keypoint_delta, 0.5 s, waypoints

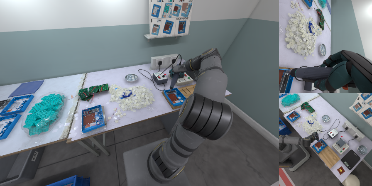R 232 349 500, 15 89 42, -92 -3 39, 30, tips 12 15 105, 20 57 105, 5 58 105. Base. Head -17 45. Camera 574, 0 71 71, 100 0 0

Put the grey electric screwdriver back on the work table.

R500484500486499505514500493t502530491i498486495m500486494
